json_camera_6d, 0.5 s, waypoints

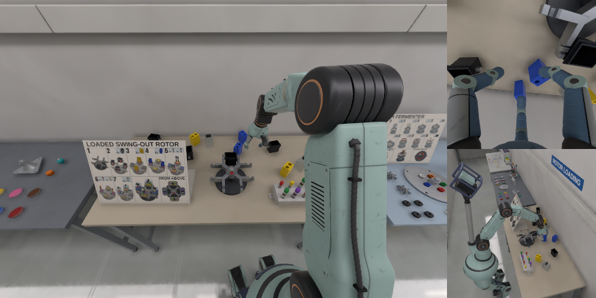R 153 -35 782, -7 53 85, -95 -30 11, 67, tips 0 -42 146, 36 21 147, -36 20 146. Base. Camera 683, 0 -69 -73
{"arm": {"position": [0.153, -0.035, 0.782], "rotation": [-0.314, 0.792, -0.523, -0.947, -0.303, 0.110], "gripper": 0.067, "thumb": [0.000, -0.042, 0.146], "index": [0.036, 0.021, 0.147], "middle": [-0.036, 0.020, 0.146]}, "base": [0.000, 0.000, 0.000]}

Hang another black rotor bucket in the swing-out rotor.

{"arm": {"position": [0.211, -0.050, 0.804], "rotation": [-0.787, 0.540, -0.298, -0.615, -0.650, 0.447], "gripper": 0.068, "thumb": [0.000, -0.041, 0.147], "index": [0.037, 0.021, 0.147], "middle": [-0.035, 0.021, 0.146]}, "base": [0.000, 0.000, 0.000]}
